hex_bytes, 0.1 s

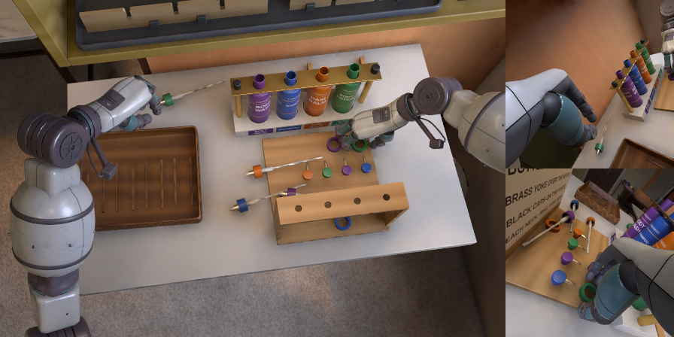R 276 1161 482, -3 100 0, -100 -3 -1, 46, tips 22 25 153, 30 92 154, 6 91 154. L -216 926 455, 17 95 26, -54 31 -78, 0, tips 19 -43 152, 27 -68 156, 9 -55 93. Base. Camera 1195, 0 94 34, 100 0 0

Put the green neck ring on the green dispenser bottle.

8008008008008008009B4800800800800800800800800800800800800800800800FED80F7447C68168B47B38008007D8800800800
